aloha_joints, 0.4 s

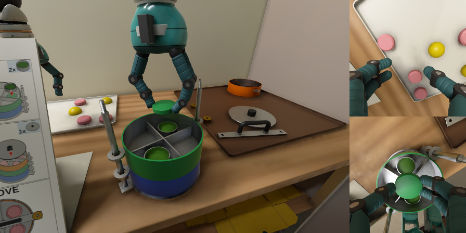R joints 113 1 -88 62 106 -81 158, 391 188 150, 0 -4 -100, 22 -97 4, 38, tips 0 -28 145, 12 27 146, -12 27 146. L joints 96 107 -114 97 -74 61 20, 338 567 106, 0 0 -100, 95 32 0, 52, tips 0 35 146, 12 -34 147, -12 -34 147. Torso joints 481. Base. Head 30 30. Camera 186 45 261, 75 43 -50, 50 -87 0
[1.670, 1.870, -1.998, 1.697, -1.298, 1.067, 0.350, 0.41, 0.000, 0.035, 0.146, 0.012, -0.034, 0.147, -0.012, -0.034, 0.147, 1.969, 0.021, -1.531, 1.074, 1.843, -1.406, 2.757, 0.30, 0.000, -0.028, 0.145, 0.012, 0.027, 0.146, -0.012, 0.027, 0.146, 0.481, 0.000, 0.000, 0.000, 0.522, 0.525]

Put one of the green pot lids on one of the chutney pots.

[1.530, 1.826, -2.019, 1.357, -1.088, 1.024, 0.277, 0.41, 0.000, 0.034, 0.145, 0.012, -0.033, 0.146, -0.012, -0.034, 0.147, 1.956, 0.017, -1.538, 1.075, 1.831, -1.394, 2.759, 0.18, 0.000, -0.020, 0.143, 0.012, 0.021, 0.145, -0.012, 0.022, 0.145, 0.481, 0.000, 0.000, 0.000, 0.522, 0.525]
